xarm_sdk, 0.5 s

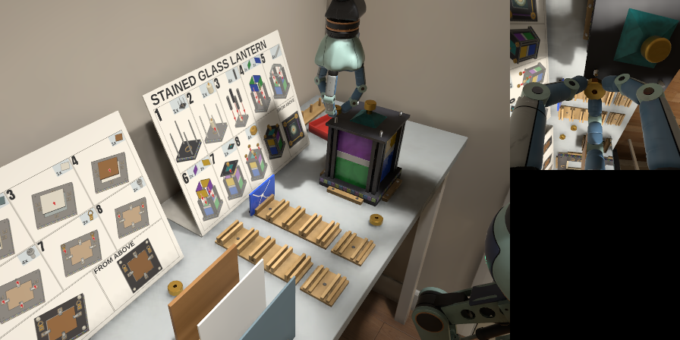R 389 -1 982, 0 0 -100, -88 48 0, 21, tips 0 -19 146, 15 9 146, -16 9 146. Base. Camera 158 774 1396, 39 -71 -58, -89 -46 -3
arm.set_servo_cartesian([389.5, -0.7, 982.1, -179.9, -0.1, -118.5])
arm.set_gripper_position(123)
arm.move_thumb(0.0, -18.6, 145.7)
arm.move_index(15.4, 9.0, 145.8)
arm.move_middle(-16.0, 9.1, 145.8)
base.move(0.0, 0.0, 0.0)

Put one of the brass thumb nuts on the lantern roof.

arm.set_servo_cartesian([388.9, -7.4, 975.2, -180.1, -0.2, -118.5])
arm.set_gripper_position(36)
arm.move_thumb(0.0, -6.9, 140.0)
arm.move_index(0.6, 0.8, 137.9)
arm.move_middle(-0.3, 0.2, 137.1)
base.move(0.0, 0.1, 0.0)
